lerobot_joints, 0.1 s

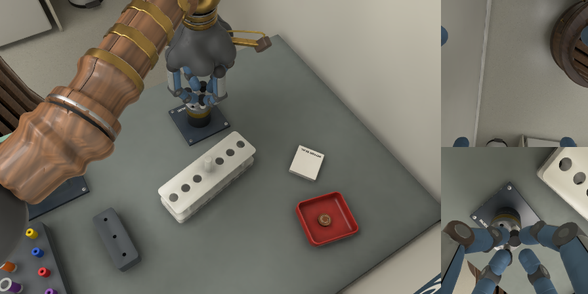R joints 42 87 -84 111 89 -97 -151, 635 -140 130, 0 0 -100, -77 -64 0, 23, tips 0 -22 179, 21 0 179, 0 21 179, -21 0 179. L joints -102 -66 104 136 82 -115 144, 468 357 108, 1 -1 -100, 0 -100 1, 195, tips 0 110 179, 110 0 179, 0 -110 179, -110 0 179. Torso joints 260. Base. Camera 688 -595 688, -1 50 -86, 100 6 2
{"right_j1.pos": 41.8, "right_j2.pos": 86.8, "right_j3.pos": -83.9, "right_j4.pos": 110.6, "right_j5.pos": 88.6, "right_j6.pos": -96.6, "right_j7.pos": -151.0, "right_grip.pos": 12, "right_thumb_x.pos": 0.0, "right_thumb_y.pos": -21.8, "right_thumb_z.pos": 178.8, "right_index_x.pos": 21.4, "right_index_y.pos": -0.1, "right_index_z.pos": 178.8, "right_middle_x.pos": 0.4, "right_middle_y.pos": 20.8, "right_middle_z.pos": 179.0, "right_ring_x.pos": -21.4, "right_ring_y.pos": 0.3, "right_ring_z.pos": 178.5, "left_j1.pos": -102.4, "left_j2.pos": -66.2, "left_j3.pos": 103.5, "left_j4.pos": 136.2, "left_j5.pos": 81.8, "left_j6.pos": -115.4, "left_j7.pos": 143.8, "left_grip.pos": 100, "left_thumb_x.pos": 0.0, "left_thumb_y.pos": 109.8, "left_thumb_z.pos": 178.8, "left_index_x.pos": 109.8, "left_index_y.pos": 0.0, "left_index_z.pos": 178.8, "left_middle_x.pos": 0.0, "left_middle_y.pos": -109.8, "left_middle_z.pos": 178.8, "left_ring_x.pos": -109.8, "left_ring_y.pos": 0.0, "left_ring_z.pos": 178.8, "t1.pos": 260.4, "forward.pos": 0.0, "left.pos": 0.0, "turn_left.pos": 0.0}

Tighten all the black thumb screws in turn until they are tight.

{"right_j1.pos": 41.7, "right_j2.pos": 86.2, "right_j3.pos": -84.0, "right_j4.pos": 110.6, "right_j5.pos": 88.2, "right_j6.pos": -96.8, "right_j7.pos": -168.9, "right_grip.pos": 12, "right_thumb_x.pos": 0.0, "right_thumb_y.pos": -21.9, "right_thumb_z.pos": 178.8, "right_index_x.pos": 21.4, "right_index_y.pos": -0.3, "right_index_z.pos": 178.4, "right_middle_x.pos": 0.4, "right_middle_y.pos": 21.2, "right_middle_z.pos": 179.1, "right_ring_x.pos": -21.5, "right_ring_y.pos": 0.4, "right_ring_z.pos": 178.5, "left_j1.pos": -102.5, "left_j2.pos": -66.2, "left_j3.pos": 103.6, "left_j4.pos": 136.2, "left_j5.pos": 81.9, "left_j6.pos": -115.4, "left_j7.pos": 143.9, "left_grip.pos": 100, "left_thumb_x.pos": 0.0, "left_thumb_y.pos": 109.8, "left_thumb_z.pos": 178.8, "left_index_x.pos": 109.8, "left_index_y.pos": 0.0, "left_index_z.pos": 178.8, "left_middle_x.pos": 0.0, "left_middle_y.pos": -109.8, "left_middle_z.pos": 178.8, "left_ring_x.pos": -109.8, "left_ring_y.pos": 0.0, "left_ring_z.pos": 178.8, "t1.pos": 260.0, "forward.pos": 0.0, "left.pos": 0.0, "turn_left.pos": 0.0}
